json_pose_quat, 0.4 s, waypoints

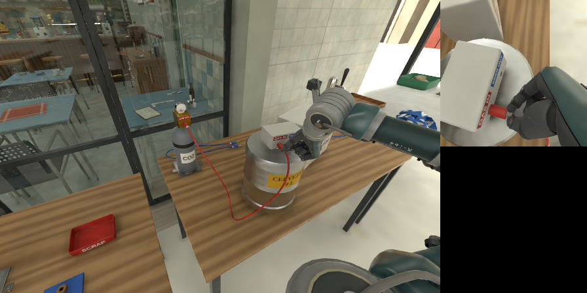R 305 -549 318, 68 9 -73, -41 -78 -48, 0, tips 8 40 124, 16 57 126, 6 44 71, -10 40 63, -21 39 57. Base. Head -44 36. Camera 106 -63 667, 59 -56 -58, -70 -72 0
{"arm": {"position": [0.305, -0.549, 0.318], "rotation": [0.160, -0.883, 0.291, -0.332], "gripper": 0.000, "thumb": [0.008, 0.040, 0.124], "index": [0.016, 0.057, 0.126], "middle": [0.006, 0.044, 0.071], "ring": [-0.010, 0.040, 0.063], "little": [-0.021, 0.039, 0.057]}, "base": [0.000, 0.000, 0.000], "head": [-0.770, 0.623]}

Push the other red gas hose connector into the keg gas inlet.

{"arm": {"position": [0.303, -0.548, 0.317], "rotation": [0.160, -0.882, 0.287, -0.338], "thumb": [0.016, 0.049, 0.122], "index": [0.018, 0.047, 0.123], "middle": [0.006, 0.043, 0.071]}, "base": [0.001, 0.000, 0.002]}
